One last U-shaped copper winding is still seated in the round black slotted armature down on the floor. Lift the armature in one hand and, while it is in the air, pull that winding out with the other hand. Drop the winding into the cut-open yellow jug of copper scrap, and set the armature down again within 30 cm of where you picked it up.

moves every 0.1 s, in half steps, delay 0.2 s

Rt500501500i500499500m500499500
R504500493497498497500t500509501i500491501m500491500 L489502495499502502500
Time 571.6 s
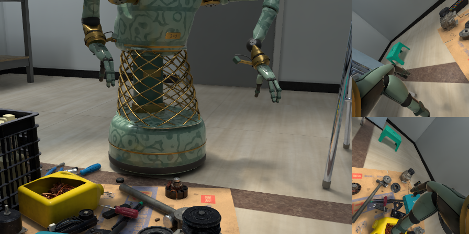C513 R446539538500600500549500413081t513490603i518589604m503590605e443447539 L577559586500600500451500587081t513510603i518411604m503411605e584467627

R512498478493494494500t500511501i500487501m500488500 L474504487496502507500
R520496464490490489500t500514501i500487501m500488500 L458504479493504513500
R524494455488486484500t500512500i500488500m500488500 L445506471492508514500
R531488450484482481500t500512500i500489500m500488500 L434508466491508518500
R537482452482482481500t500512500i500490500m500488500 L425506462489508520500
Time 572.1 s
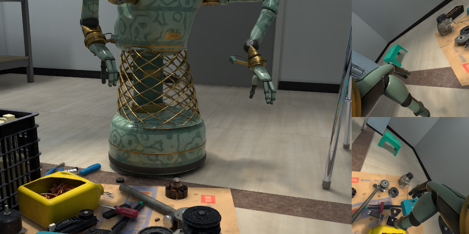C513 R450538531508599494555490417057t513504605i518573606m503575605e442447539 L569560582493600496454500589081t513510603i518411604m503411605e584470624

R538476456480482480500t500512500i500489500m500488500 L421504461488510522500
R539474461481480478500t500510500i500488500m500488500 L421504463488510524500
R539472462481480478500t500510500i500487500m500488500 L421502463486510523500
R538472464481480478500t500510500i500490500m500488500 L421500463486510523500
R533472467481480478500t500510500i500493500m500494500 L421496463488510524500
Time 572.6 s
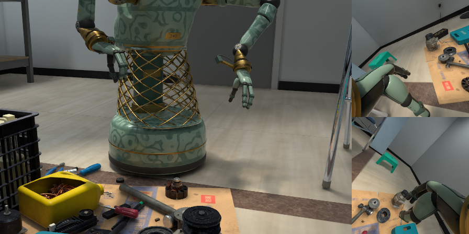C513 R461532518529594481565466432023t513521605i518555606m503556606e439447539 L547561571472595487462501592081t513510603i518411604m503411605e580478616

R531472467481482478500t500504500m500495500 L420496465488510524500e482536481
R531470469481482478500i500497499m500499499 L420494467488510524500e480538482
R530470471481480478500t500505498i500495498m500496499 L420492467486510523500e476538481
R525470474481480478500t500503500i500499500m500499500 L426490468486510521500e477534484
R523470477480482480500t500502500 L437490473489508520500
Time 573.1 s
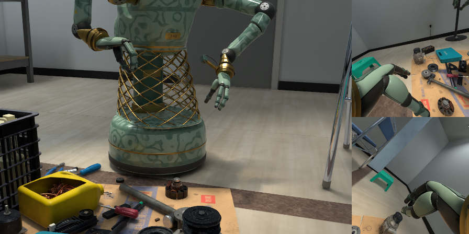C513 R471524509551582472567443453006t513529604i518547605m503548605e437450539 L524559561451585481470504595081t513510603i518411604m503411605e575487610

R520472480484484483500 L451492481492506516500
R514476485488486484500i500501500 L464494487493504511500
R511484490489490487500 L477496492496504507500
R508488494492494492500
R505492497
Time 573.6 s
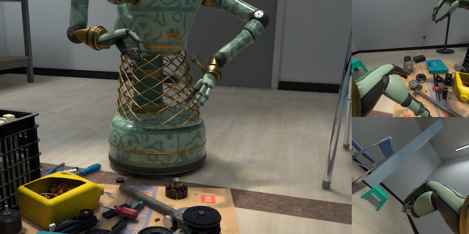C513 R476517503567569471562427471004t513531604i518548605m503548605e435454538 L511557556440577478475507596081t513510603i518411604m503411605e570493607

R502496501498498499500
hold
hold
R499500502
R499506502 L499506502
R499514502e502520499 L499516502e498518499
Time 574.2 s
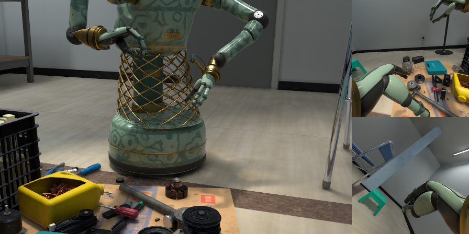C513 R477516503568567471562426474004t513531604i518548605m503548605e435454538 L511557556439577479475507597081t513510603i518411604m503411605e570493607

R500524500e502530501 L500526500e500528500
R502534501e500538500 L502534501e501536498
R501542502e501546498 L499542502e498542499
R499550502e503554497 L499550502e496550501
R499548502e503552497 L500550500e496548501
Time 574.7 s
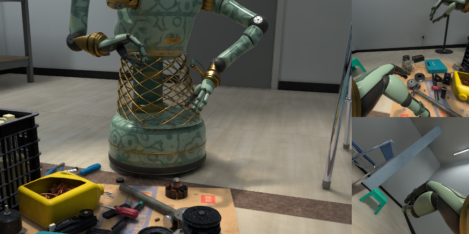C513 R477523503568567471562426474004t513531604i518548605m503548605e435462537 L511564556439577479475507597081t513510603i518411604m503411605e570501607

R501542502e501546498 L502544501e498542499
R501536502e500540500 L499536502e501538498
R499540502e500544500 L499540502e500542500
R499540502e502544499 L502540501e498542499
R500536500e502542499 L502538501e499538498
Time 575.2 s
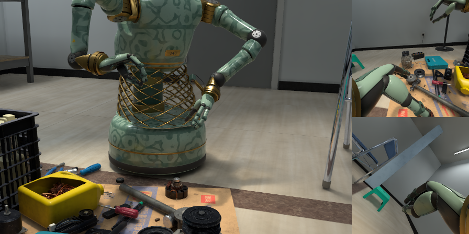C513 R477535503568567470562426474004t513531604i518548605m503548605e435475537 L511576556439577479475507597081t513510603i518411604m503411605e570513607

R502538501e501542498 L499540502e499540498
R501538502e500542500 L499540502e498542499
R499540502e501544498 L500540500e498542499
R499538502e502542499 L500538500e498540499
R499536502e502540501 L500536500e501538498
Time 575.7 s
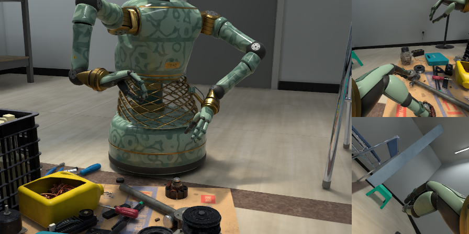C513 R477546503568567471562426473004t513531604i518548605m503548605e435486537 L511587556439577479475507596081t513510603i518411604m503411605e570524607

R499538502e500542500 L499538502e501540498
R500542500e500546500 L499542502e498544499
R502540501e501544498 L500542500e498542499
R501536502e502540499 L500538500e498540499
R499536502e502540499 L500538500e500538500
